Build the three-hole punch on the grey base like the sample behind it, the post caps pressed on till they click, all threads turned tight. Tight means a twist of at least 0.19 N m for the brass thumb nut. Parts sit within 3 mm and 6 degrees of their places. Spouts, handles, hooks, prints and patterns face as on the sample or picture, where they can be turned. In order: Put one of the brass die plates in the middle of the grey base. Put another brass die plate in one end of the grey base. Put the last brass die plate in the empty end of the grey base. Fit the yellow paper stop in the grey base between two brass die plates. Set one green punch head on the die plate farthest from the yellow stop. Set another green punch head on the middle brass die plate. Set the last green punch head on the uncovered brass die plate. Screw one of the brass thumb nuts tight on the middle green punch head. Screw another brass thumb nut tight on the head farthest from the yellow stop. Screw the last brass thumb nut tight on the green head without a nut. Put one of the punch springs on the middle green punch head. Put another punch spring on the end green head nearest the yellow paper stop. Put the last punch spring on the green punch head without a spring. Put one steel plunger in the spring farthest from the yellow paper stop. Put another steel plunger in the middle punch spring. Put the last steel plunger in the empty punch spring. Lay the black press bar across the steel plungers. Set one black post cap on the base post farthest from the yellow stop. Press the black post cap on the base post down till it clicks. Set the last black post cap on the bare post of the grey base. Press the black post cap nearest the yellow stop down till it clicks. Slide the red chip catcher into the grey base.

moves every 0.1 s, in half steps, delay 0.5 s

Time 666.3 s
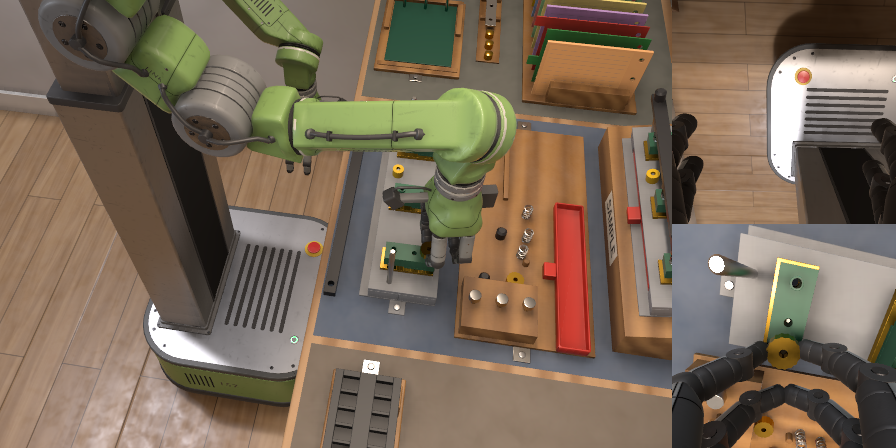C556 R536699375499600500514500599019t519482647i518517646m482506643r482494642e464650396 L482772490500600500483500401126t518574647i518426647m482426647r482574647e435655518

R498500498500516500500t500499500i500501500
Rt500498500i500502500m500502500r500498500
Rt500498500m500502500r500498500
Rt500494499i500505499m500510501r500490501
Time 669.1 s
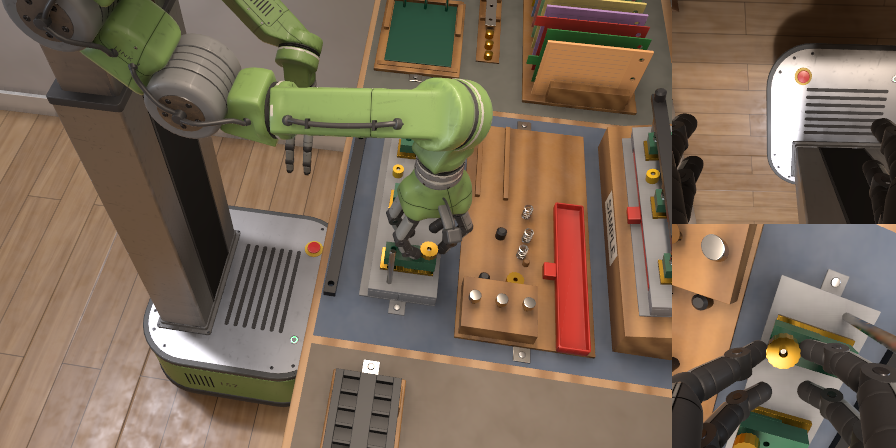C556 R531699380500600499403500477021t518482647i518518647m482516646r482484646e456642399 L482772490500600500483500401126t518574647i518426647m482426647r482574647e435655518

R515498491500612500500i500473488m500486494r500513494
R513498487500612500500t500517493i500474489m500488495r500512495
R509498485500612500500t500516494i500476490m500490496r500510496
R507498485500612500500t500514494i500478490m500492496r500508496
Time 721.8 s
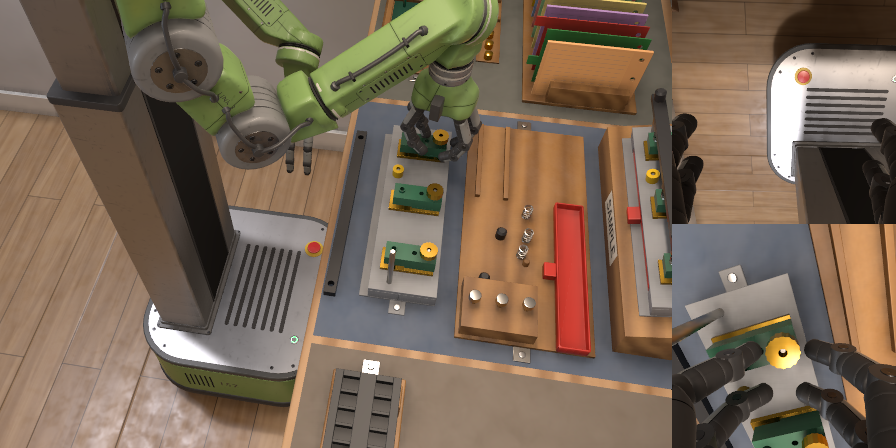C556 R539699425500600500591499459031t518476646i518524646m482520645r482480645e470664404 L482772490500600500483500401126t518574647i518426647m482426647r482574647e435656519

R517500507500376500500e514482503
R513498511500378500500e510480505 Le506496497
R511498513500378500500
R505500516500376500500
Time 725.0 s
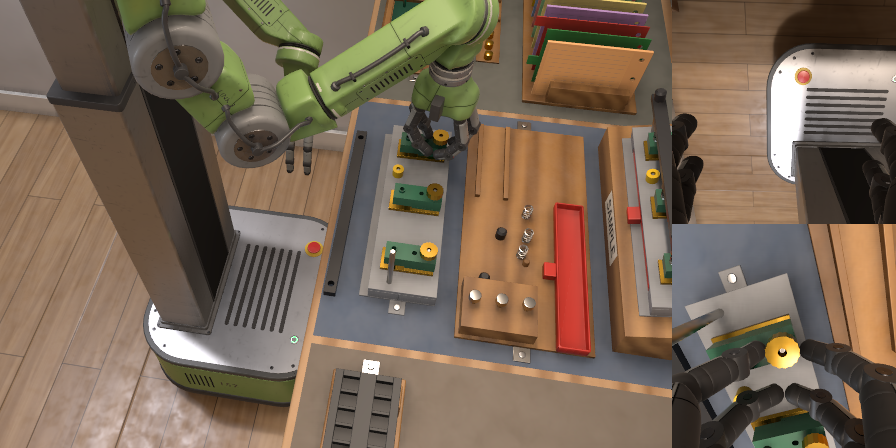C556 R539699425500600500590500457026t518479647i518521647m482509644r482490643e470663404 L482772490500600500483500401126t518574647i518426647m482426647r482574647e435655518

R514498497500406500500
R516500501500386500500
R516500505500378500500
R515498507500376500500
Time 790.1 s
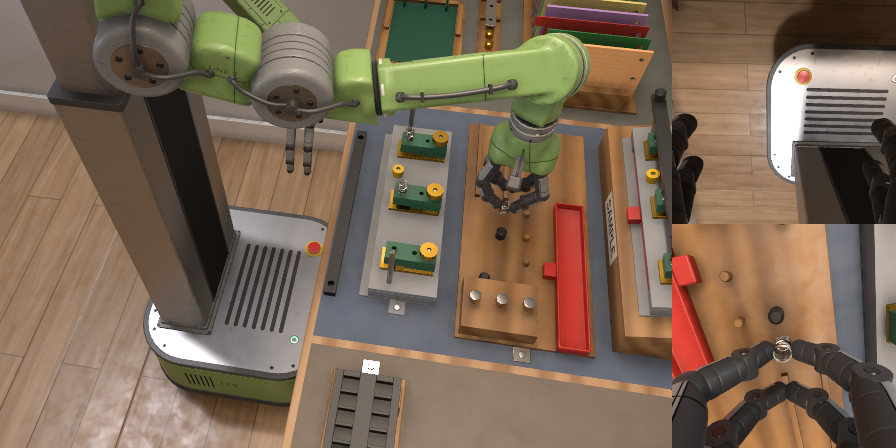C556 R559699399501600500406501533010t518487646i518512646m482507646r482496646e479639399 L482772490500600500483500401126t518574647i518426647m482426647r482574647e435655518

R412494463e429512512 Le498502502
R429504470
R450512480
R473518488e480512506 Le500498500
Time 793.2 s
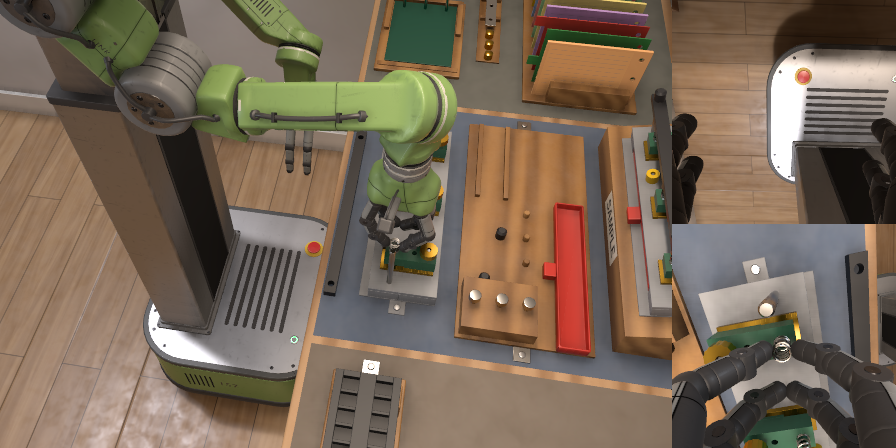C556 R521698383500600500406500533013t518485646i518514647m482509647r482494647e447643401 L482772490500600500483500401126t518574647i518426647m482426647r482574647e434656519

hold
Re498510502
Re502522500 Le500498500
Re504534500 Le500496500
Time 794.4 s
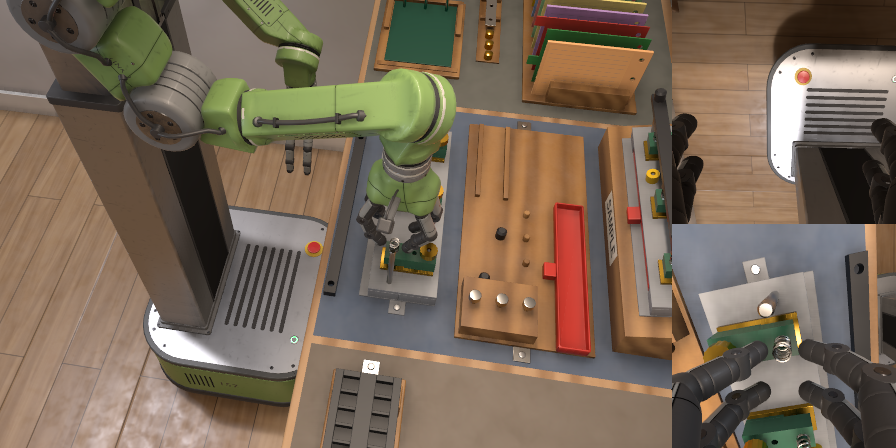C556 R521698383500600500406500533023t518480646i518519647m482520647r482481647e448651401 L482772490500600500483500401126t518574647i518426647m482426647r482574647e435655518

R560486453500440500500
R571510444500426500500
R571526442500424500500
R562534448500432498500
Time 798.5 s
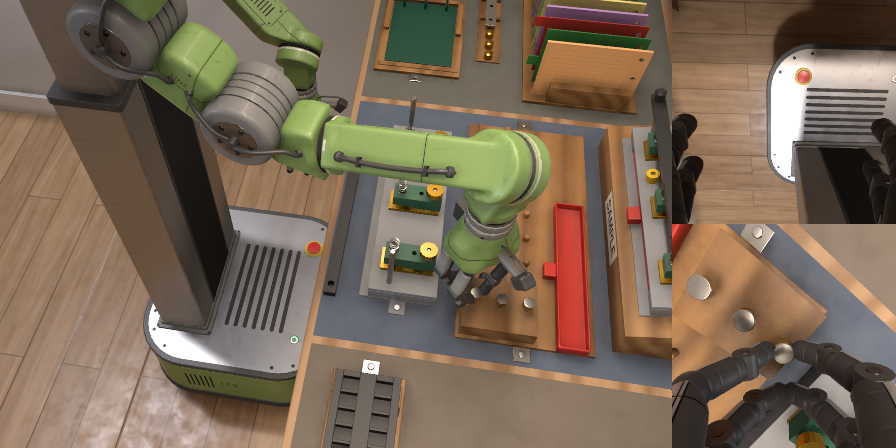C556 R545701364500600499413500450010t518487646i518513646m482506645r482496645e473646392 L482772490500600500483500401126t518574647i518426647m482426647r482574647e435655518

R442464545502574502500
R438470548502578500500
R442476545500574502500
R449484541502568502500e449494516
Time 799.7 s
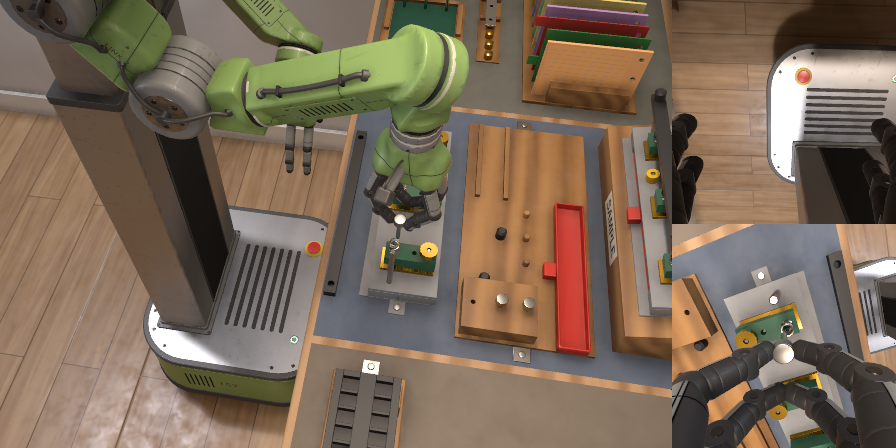C556 R522684382500600500413500549010t518487646i518513646m482506645r482496645e451644400 L482772490500600500483500401126t518574647i518426647m482426647r482574647e435655518

R502500500
R502502498
R502504496
R502508498
R500510500
R498512500
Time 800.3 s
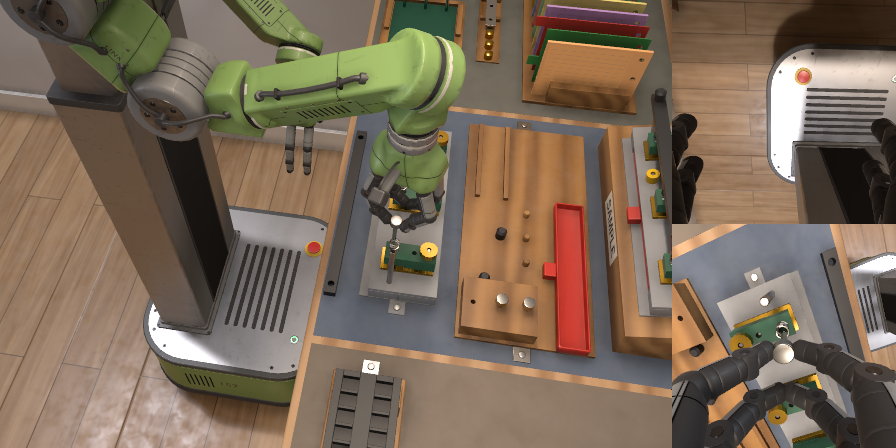C556 R522685382500600500413500550010t518487646i518513646m482506645r482496645e451645400 L482772490500600500483500401126t518574647i518426647m482426647r482574647e435655518

R500510500
R500510500
R500510500
R500512500
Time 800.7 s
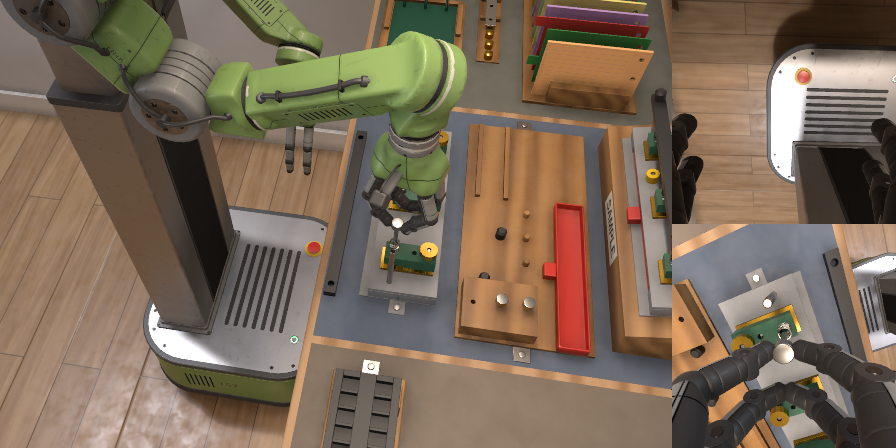C556 R522686382500600500413500550010t518487646i518513646m482506645r482496645e451646400 L482772490500600500483500401126t518574647i518426647m482426647r482574647e435655518

R500512500
R500510500
R500510500
R498512500
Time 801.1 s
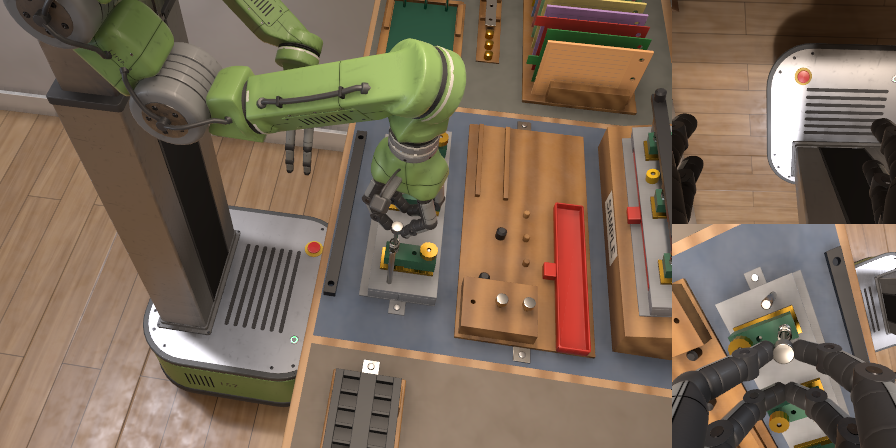C556 R522688382500600500413500550010t518487646i518513646m482506645r482496645e451647400 L482772490500600500483500401126t518574647i518426647m482426647r482574647e435655518

R500510500
R500510500
R500512500
R498512500
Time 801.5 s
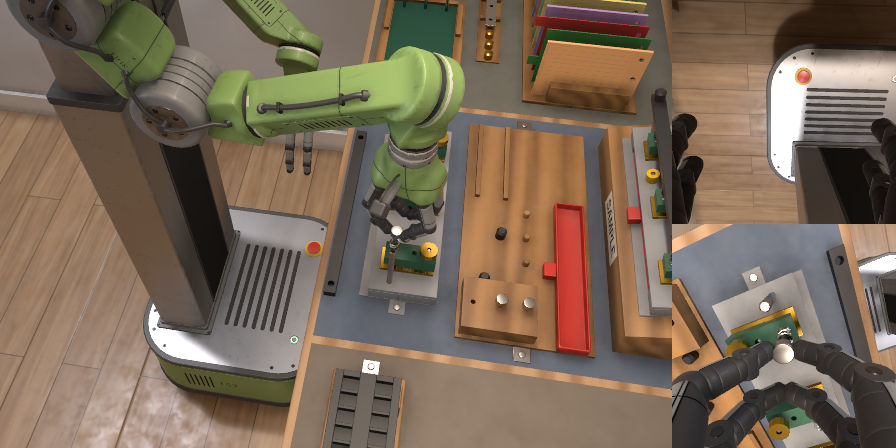C556 R522691382500600500413500550010t518487646i518513646m482506645r482496645e450648400 L482772490500600500483500401126t518574647i518426647m482426647r482574647e435655518

R498510500
R500510500
R500508500
hold
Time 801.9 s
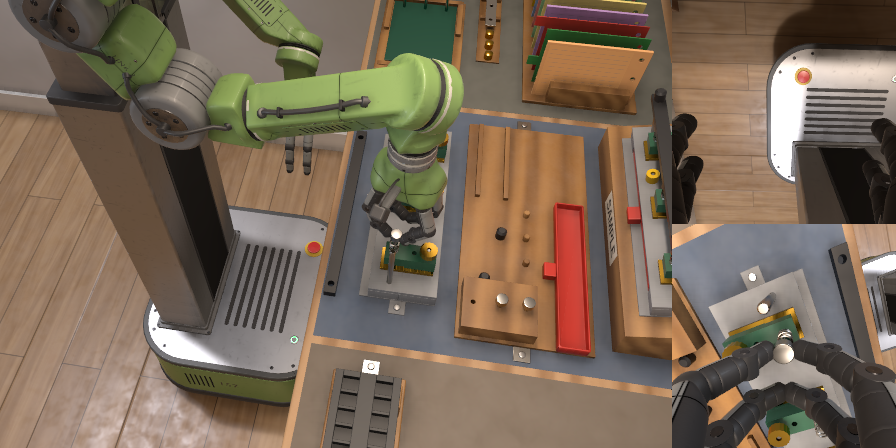C556 R522693382500600500413500550010t518487646i518513646m482506645r482496645e450650400 L482772490500600500483500401126t518574647i518426647m482426647r482574647e435655518

hold
hold
Rt500510496i500485494m500486493r500513493
Rt500501500i500499500m500499500r500501500
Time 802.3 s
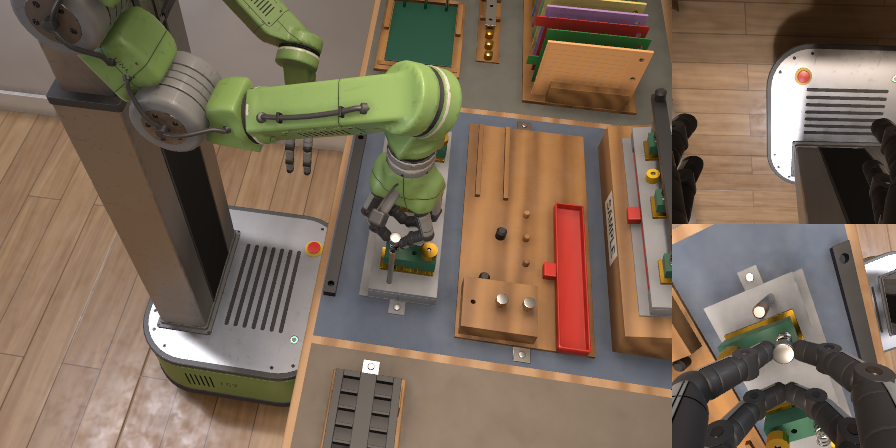C556 R522695382500600500413500550010t518487646i518513646m482506645r482496645e450651400 L482772490500600500483500401126t518574647i518426647m482426647r482574647e435655518

Rt500499500i500501500m500501500r500499500
Rt500498500i500501500m500502500r500499500
Rt500498499i500501499m500502499r500499499
Rt500498499i500502499m500502499r500498499
Rt500492500i500508500m500511500r500488500
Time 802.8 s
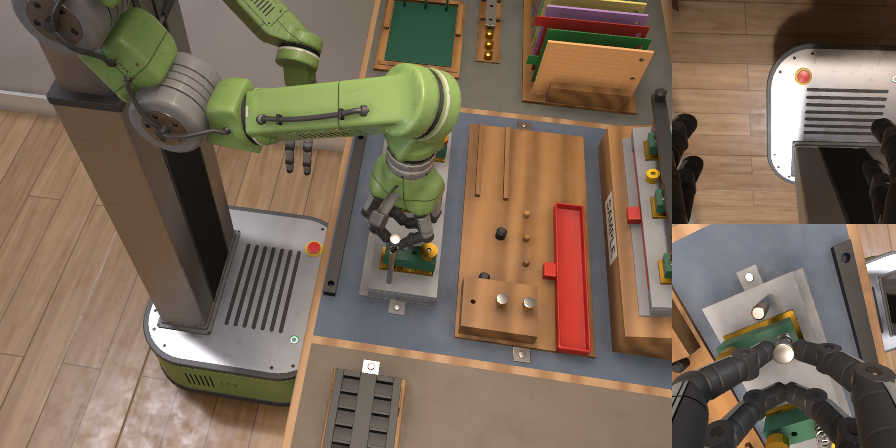C556 R522696382500600500413500550011t518486646i518514646m482506645r482495645e449651400 L482772490500600500483500401126t518574647i518426647m482426647r482574647e435655518

Rt500493500m500511501r500487501
Rt500496500i500504500m500510501
Rt500501500r500494501
R500492500i500499500
R500478498
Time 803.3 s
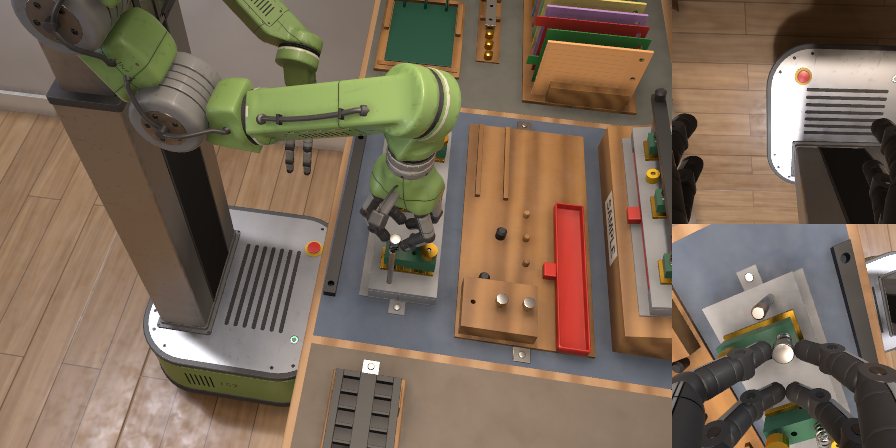C556 R522696382500600500413500550017t518483646i518516646m482509645r482492645e449651400 L482772490500600500483500401126t518574647i518426647m482426647r482574647e435655518

R510468495500502500500m500501500r500499500
R525464488500506500500
R548472478500510500500
R573486465500516500500
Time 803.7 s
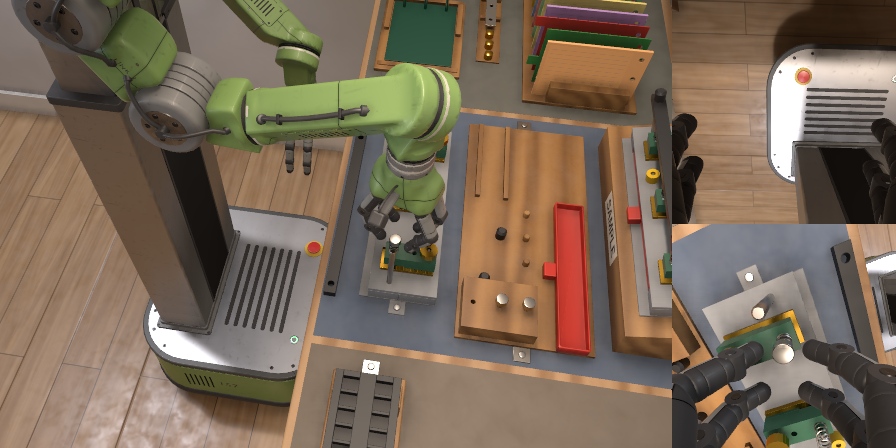C556 R522696382500600500413500550028t518478646i518522646m482520646r482480646e450650400 L482772490500600500483500401126t518574647i518426647m482426647r482574647e435655518

R591500456500520500500
R598510451500520500500
R600518451500520500500
R600524453500522498500
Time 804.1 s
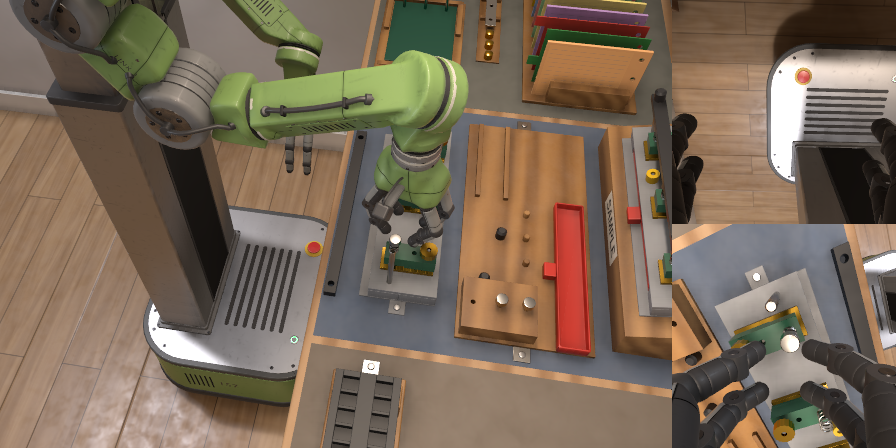C556 R525689380500600500415500552026t518479646i518521646m482521646r482479646e456648399 L482772490500600500483500401126t518574647i518426647m482426647r482574647e435655518

R594524456500522498500
R587524458500520498500
R571522466498516496500
R550518476498512496500
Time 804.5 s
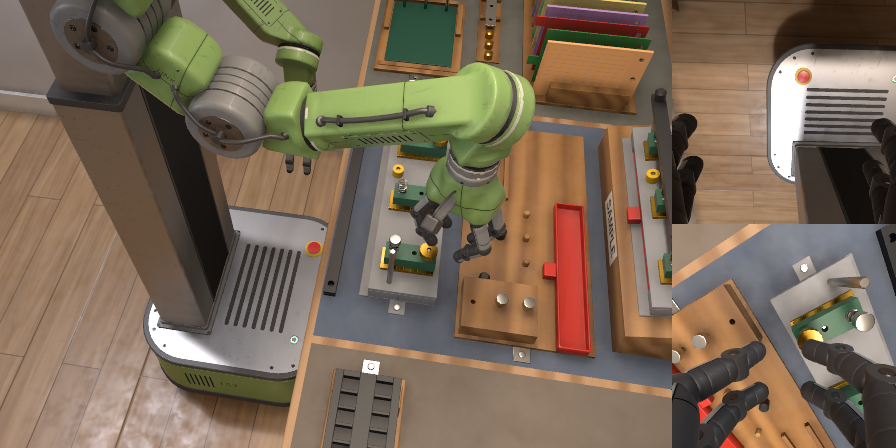C556 R544690371499600500422499563026t518479646i518521646m482521646r482479646e476647392 L482772490500600500483500401126t518574647i518426647m482426647r482574647e435655518

R529512485
R512510495
hold
R498502502
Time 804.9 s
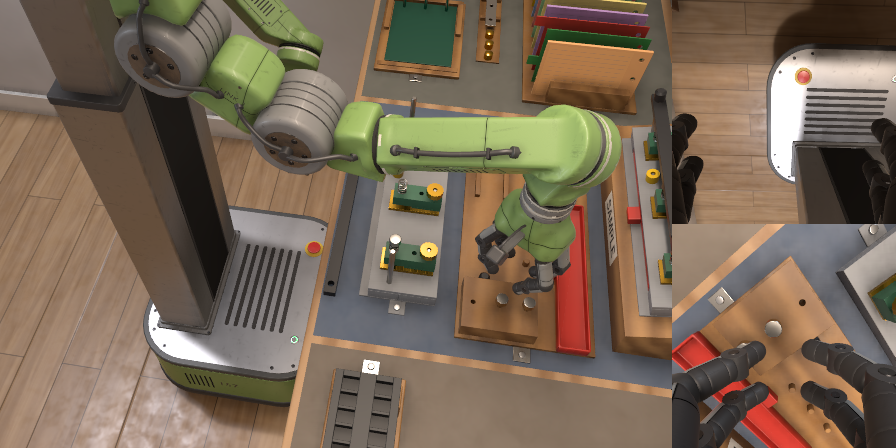C556 R563695362498600501432498573026t518479646i518521646m482521646r482479646e494645386 L482772490500600500483500401126t518574647i518426647m482426647r482574647e435655518

hold
hold
R498510500
R496522502500502500500
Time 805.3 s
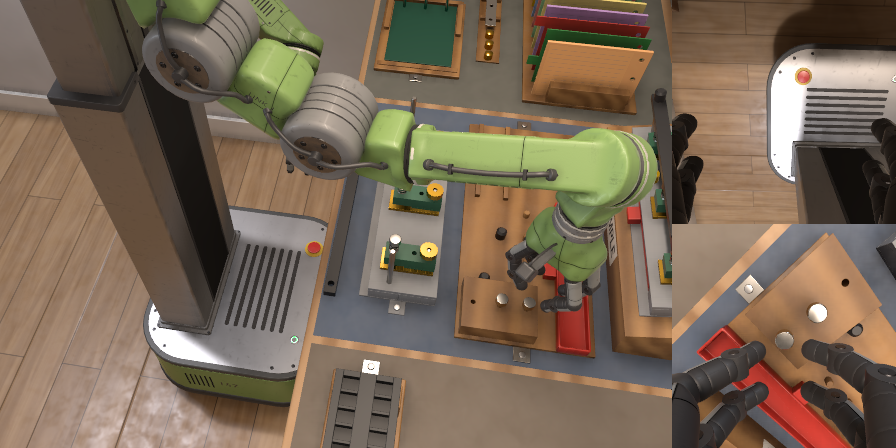C556 R569698360499600500435500576026t518479646i518521646m482521646r482479646e497645385 L482772490500600500483500401126t518574647i518426647m482426647r482574647e435655518

R496524502
R498518502
R498514500
R498512500
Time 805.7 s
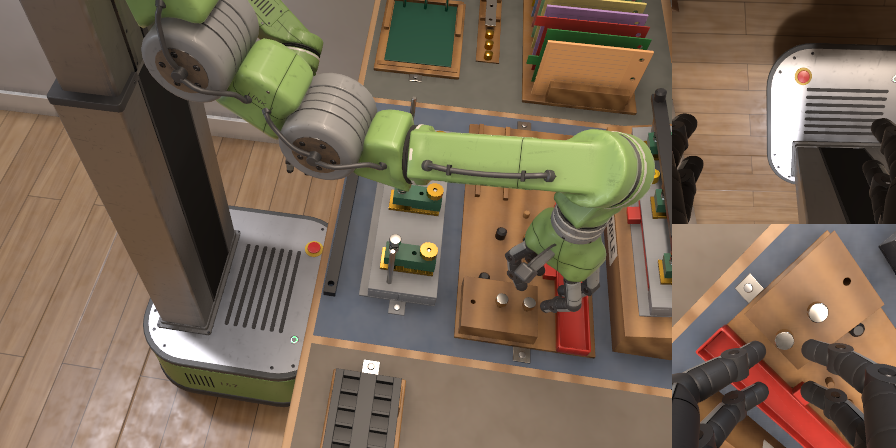C556 R569698360500600500435500576026t518479646i518521646m482521646r482479646e497645385 L482772490500600500483500401126t518574647i518426647m482426647r482574647e435655518

R498508500
hold
hold
hold
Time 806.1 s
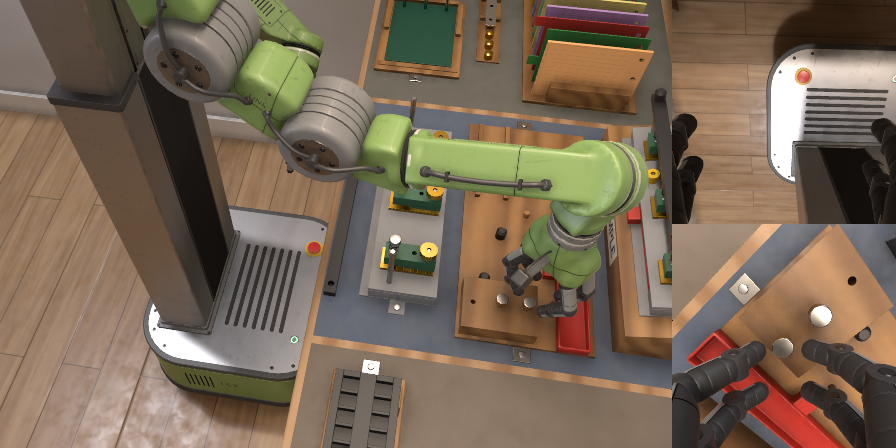C556 R569703360500600500436500577026t518479646i518521646m482521646r482479646e496647385 L482772490500600500483500401126t518574647i518426647m482426647r482574647e435655518

hold
hold
R498496500
hold
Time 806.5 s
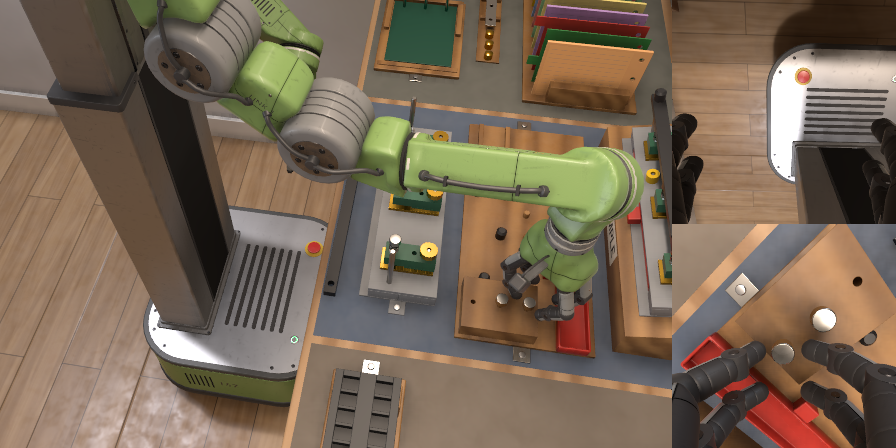C556 R569705360500600500436500577026t518479646i518521646m482521646r482479646e496647385 L482772490500600500483500401126t518574647i518426647m482426647r482574647e435655518

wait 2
Rt500504500i500496500m500496500r500505500
hold
Rt500504500i500496500
Rt500504500i500496500m500496500r500505500
Rt500504500i500496500m500496500r500505500
Rt500504500i500496500m500496500r500505500
Rt500499500i500501500m500496500r500505500
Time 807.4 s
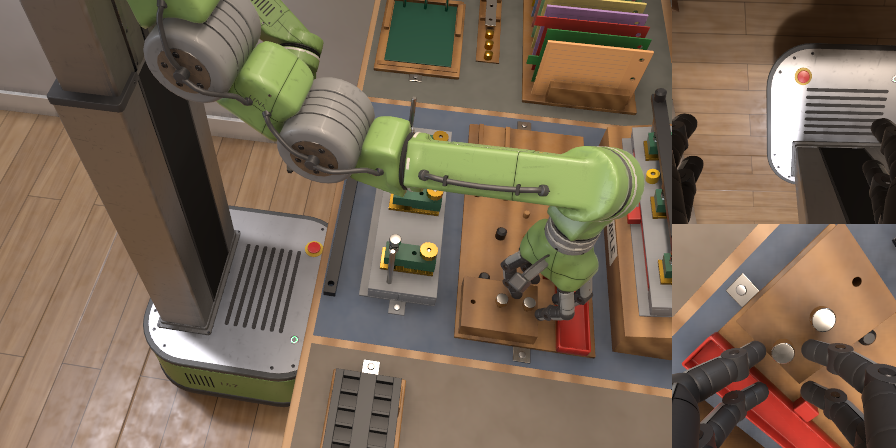C556 R569704360500600500436500577023t518481646i518520646m482519646r482481647e496647385 L482772490500600500483500401126t518574647i518426647m482426647r482574647e435655518

Rt500499500i500501500m500496500r500505500
Rm500496500r500505500
Rm500496500r500505500
Rm500496500r500505500
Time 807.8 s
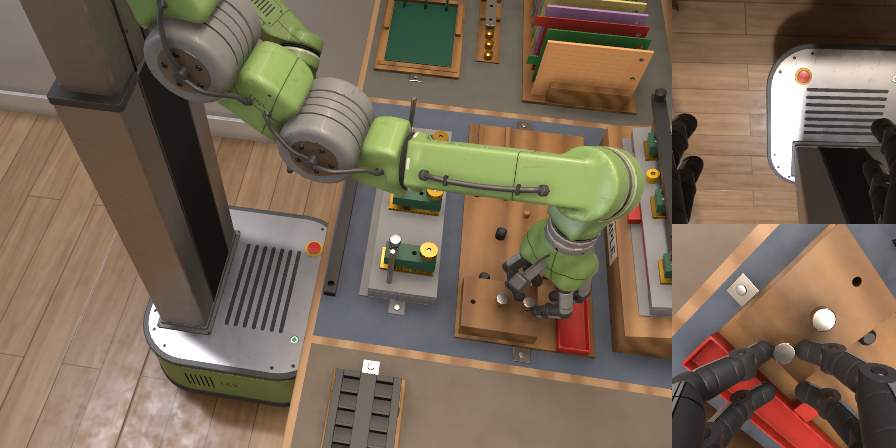C556 R569704360500600500436500577015t518485647i518516647m482515646r482487647e496647385 L482772490500600500483500401126t518574647i518426647m482426647r482574647e435655518

Rm500496500
Rm500496500
Rt500504499i500494498m500495498r500506497
Rt500512495i500483493m500484492r500517491
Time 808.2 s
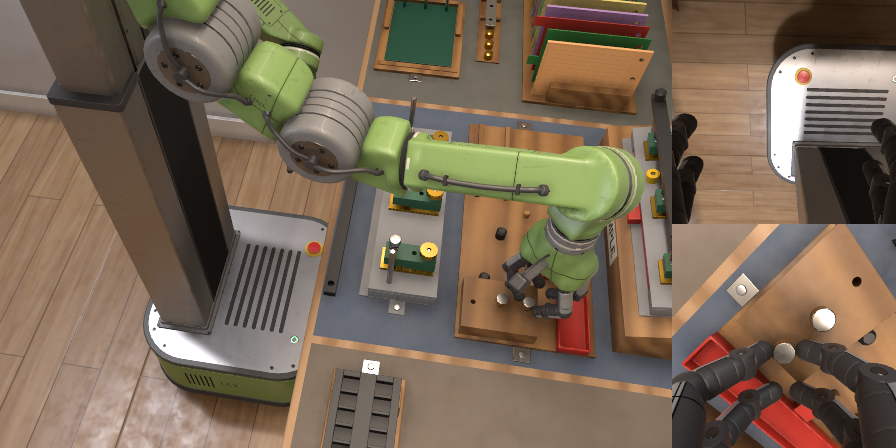C556 R569704360500600500436500577016t518485647i518517647m482511646r482492647e496647385 L482772490500600500483500401126t518574647i518426647m482426647r482574647e435655518

Rt500502500i500499500m500496499r500502499
Rt500507497i500491496m500489495r500512494
Rt500514494i500480491m500479489r500522488
Rt500520490i500472485m500471482r500530481
Ri500473487r500529482
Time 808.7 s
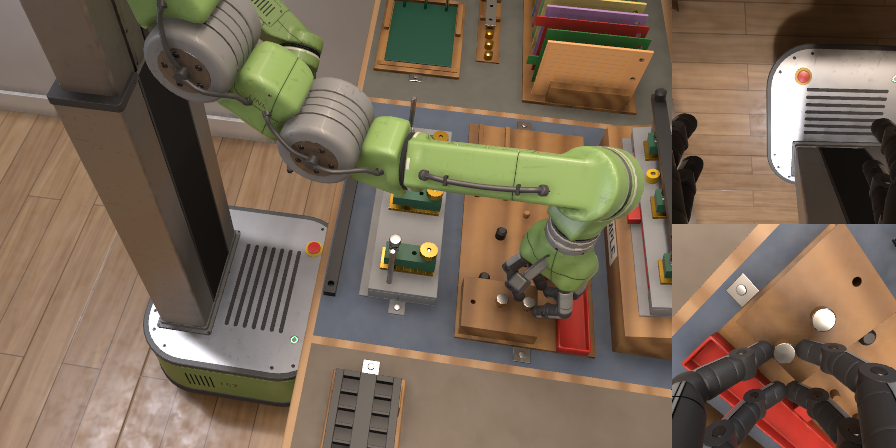C556 R569704360500600500436500577014t518486646i518516646m482508647r482495647e496647385 L482772490500600500483500401126t518574647i518426647m482426647r482574647e435655518

R498492502
R498478502i500473487
R496466502
R494458505
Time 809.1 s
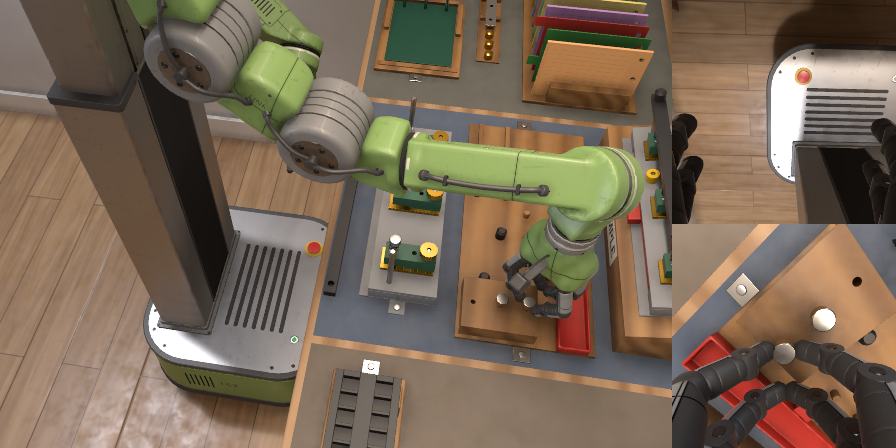C556 R569704360500600500436500577011t518487646i518514646m482507646r482496646e496647385 L482772490500600500483500401126t518574647i518426647m482426647r482574647e435655518

R483460518
R471466533
R454472550
R443472565
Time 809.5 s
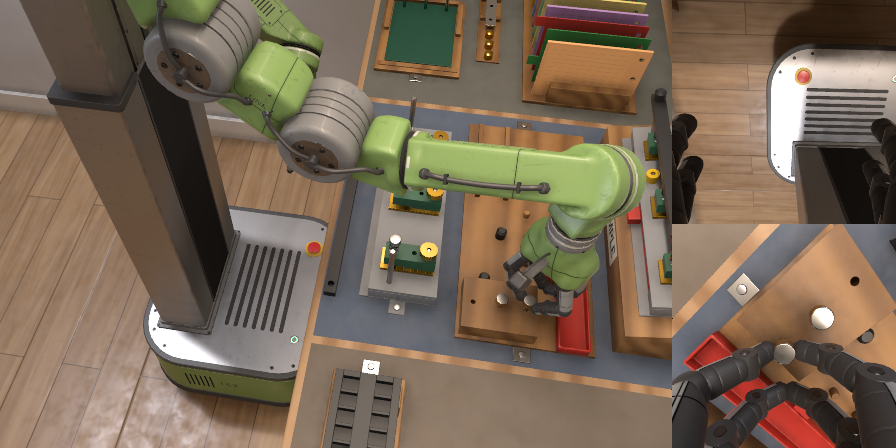C556 R569702360500600500436500577011t518487646i518514646m482507646r482497646e496646385 L482772490500600500483500401126t518574647i518426647m482426647r482574647e435655518

R436472576
R433474580
R431476580
R431478580e430486528 Le500502500
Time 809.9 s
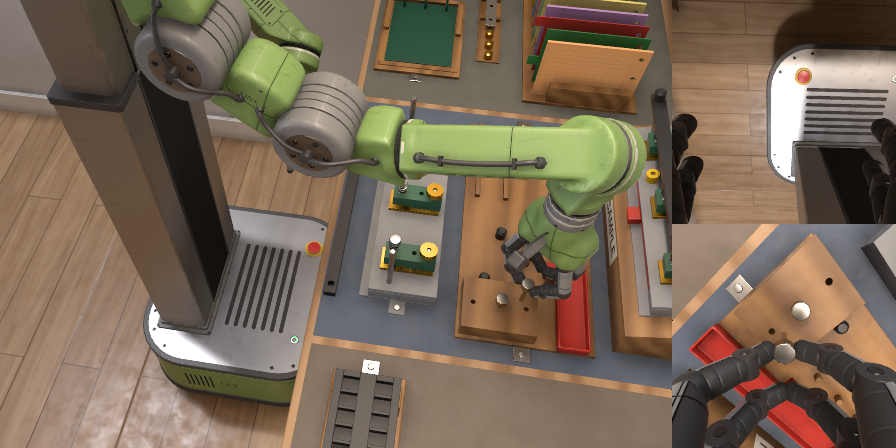C556 R565694365500600500436500577011t518487646i518514646m482507646r482497646e491647388 L482772490500600500483500401126t518574647i518426647m482426647r482574647e435655518

R431480580e426476525 Le500504500
R431482580502498502500e427474518 Le498502500
R432484576e433480512
R438486570e440480507 Le502498500
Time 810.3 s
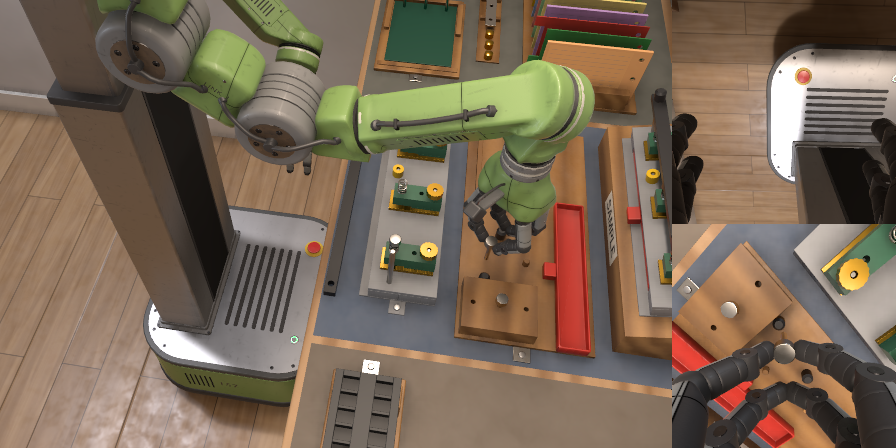C556 R552689380501600499436501577011t518487646i518514646m482507646r482497646e477648395 L482772490500600500483500401126t518574647i518426647m482426647r482574647e435655518

R449494559e452486502
R464502543e468496499
R478506526e482502500
R491508511e494502499
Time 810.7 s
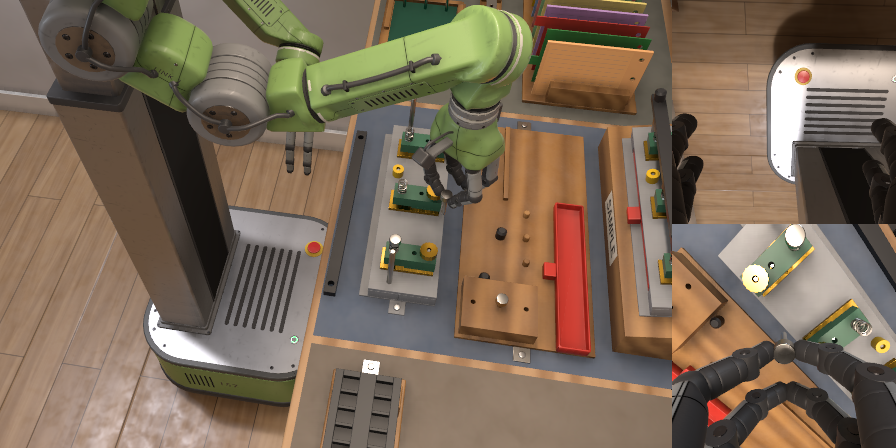C556 R537684396501600500435501576011t518487646i518514646m482507646r482497646e462644399 L482772490500600500483500401126t518574647i518426647m482426647r482574647e435655518

R498508502
hold
hold
hold
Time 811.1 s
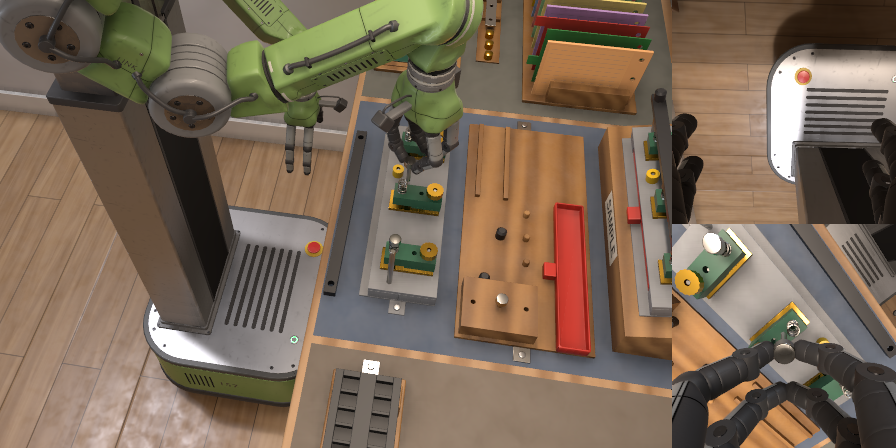C556 R528683407501600500435501576011t518487646i518514646m482507646r482497646e454643399 L482772490500600500483500401126t518574647i518426647m482426647r482574647e435655518

hold
hold
R500502498
hold
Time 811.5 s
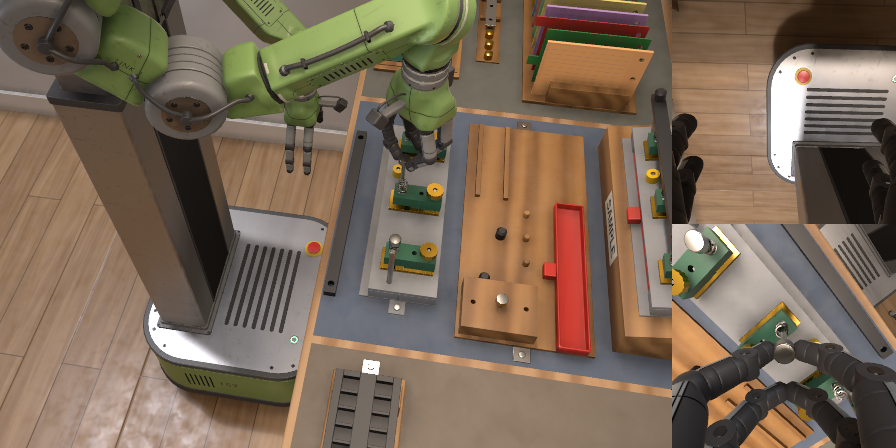C556 R527684408500600500435500576011t518487646i518514646m482507646r482497646e454643399 L482772490500600500483500401126t518574647i518426647m482426647r482574647e435655518

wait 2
R502500500
R502502500
R502504500
R500508500
R500510500
R500510500
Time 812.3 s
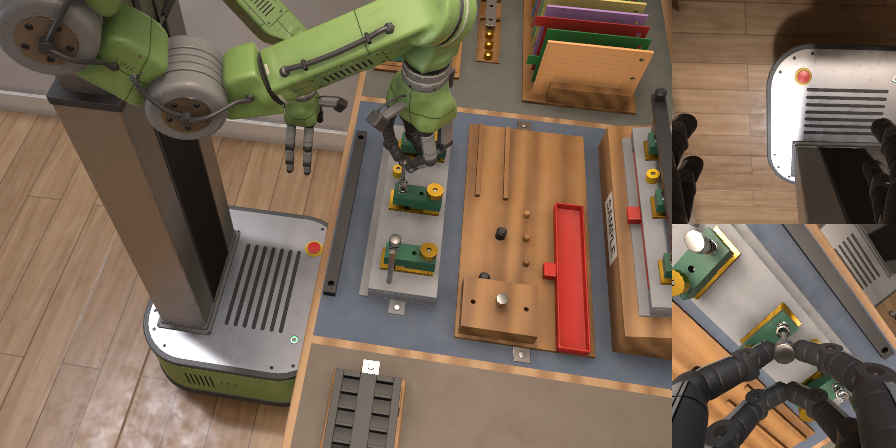C556 R527685408500600500435500576011t518487646i518514646m482507646r482497646e454643399 L482772490500600500483500401126t518574647i518426647m482426647r482574647e435655518

R500510498
R500512498
R500512500
R500510500
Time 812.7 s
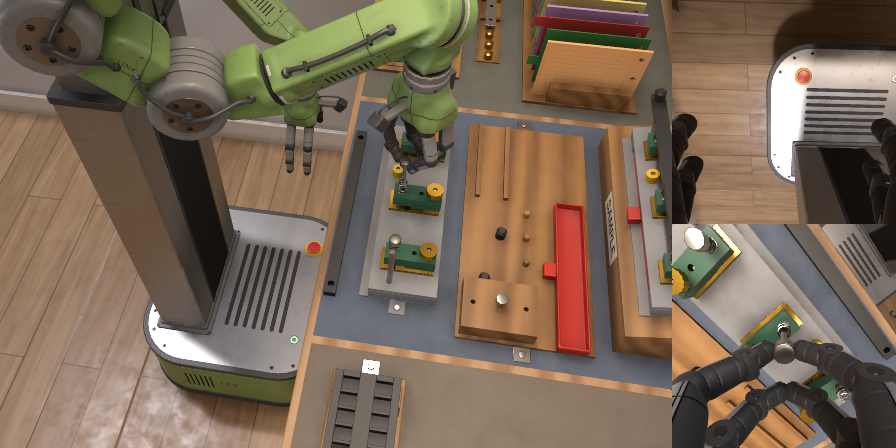C556 R528686408500600500435500576011t518487646i518514646m482507646r482497646e454644399 L482772490500600500483500401126t518574647i518426647m482426647r482574647e435655518

R500510500
R500510500
R498512500
R500510500
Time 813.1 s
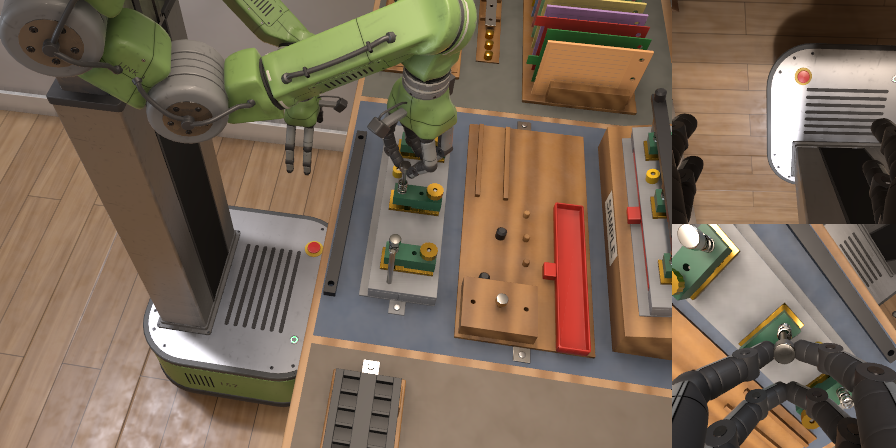C556 R528688407500600500435500576011t518487646i518514646m482507646r482497646e454645399 L482772490500600500483500401126t518574647i518426647m482426647r482574647e435655518

R500510500
R500512500
R498512500
R498510498
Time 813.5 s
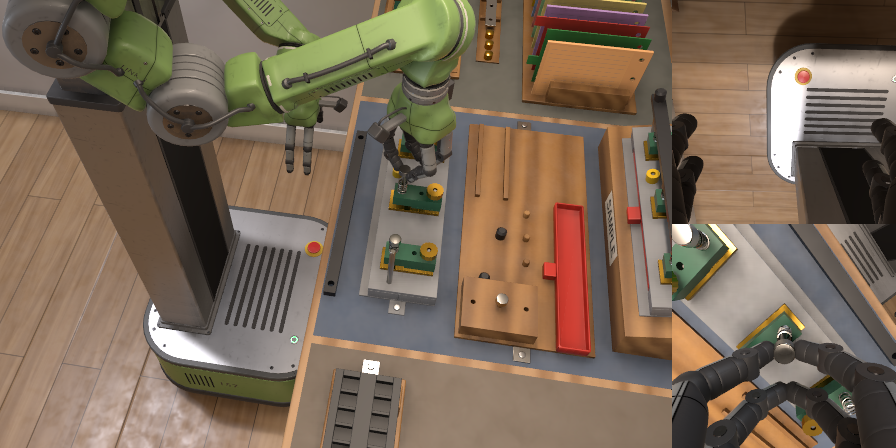C556 R528691408500600500435500576011t518487646i518514646m482507646r482497646e454647399 L482772490500600500483500401126t518574647i518426647m482426647r482574647e435655518

R500510498
R500510500
R500508500
R500504500
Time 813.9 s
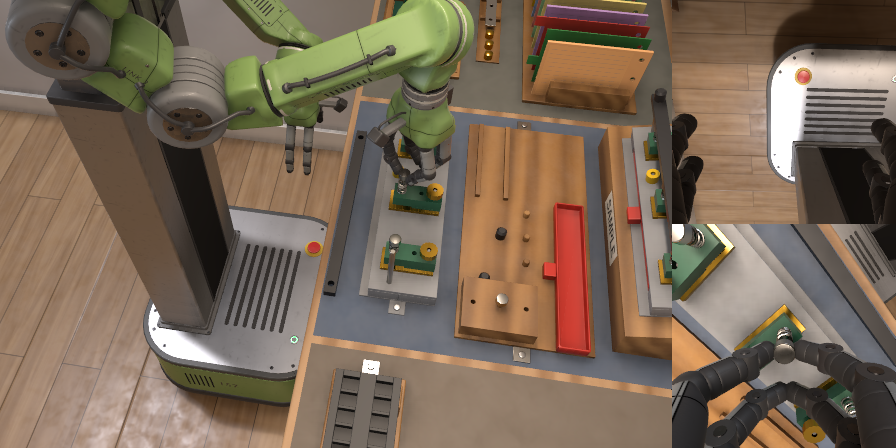C556 R528693408500600500435500576011t518487646i518514646m482507646r482497646e453648399 L482772490500600500483500401126t518574647i518426647m482426647r482574647e435655518

hold
hold
Rt500510496i500486494m500485493r500515492
Rt500499500i500499500m500499500r500501500
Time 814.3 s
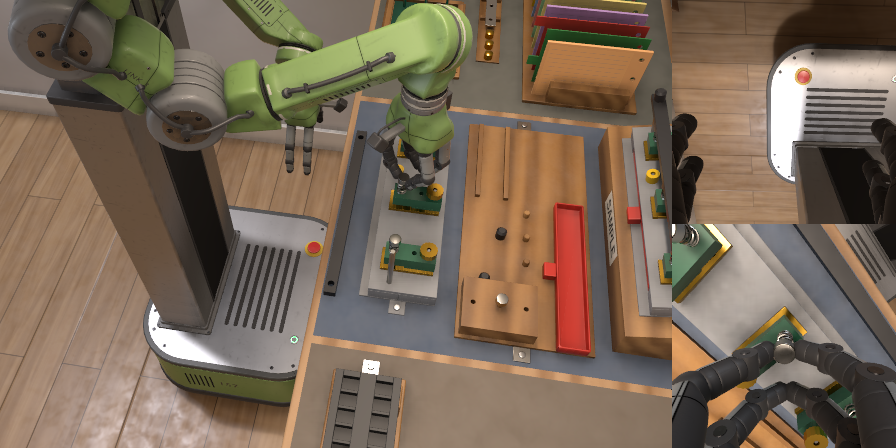C556 R528695408500600500435500576011t518487646i518514646m482507646r482497646e453649399 L482772490500600500483500401126t518574647i518426647m482426647r482574647e435655518

Ri500501500m500501500r500499500
Rt500499500i500501500m500501500r500499500
Rt500499499i500502499m500502499r500499499
Rt500498499i500502499m500502499r500498499
Rt500491500i500508500m500511500r500489500
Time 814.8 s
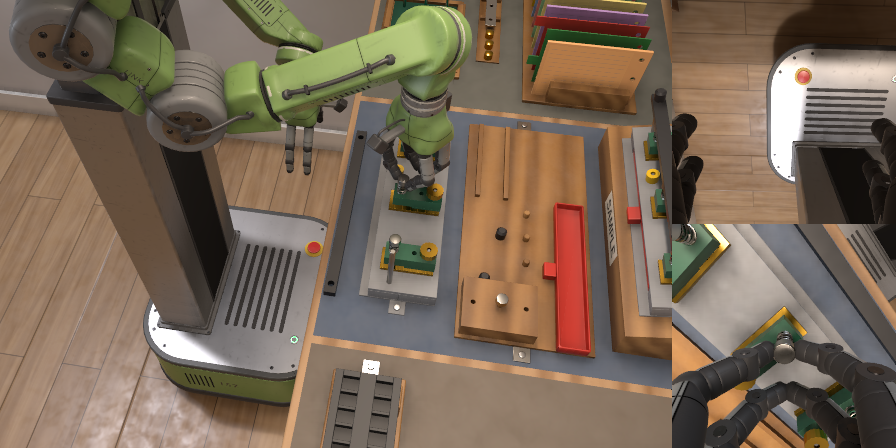C556 R528696408500600500435500576011t518487646i518514646m482507646r482496646e453649399 L482772490500600500483500401126t518574647i518426647m482426647r482574647e435655518

Rt500492501m500511500r500485500
Rt500496501i500504501
Ri500500501m500505500
R500492500t500502500i500498500
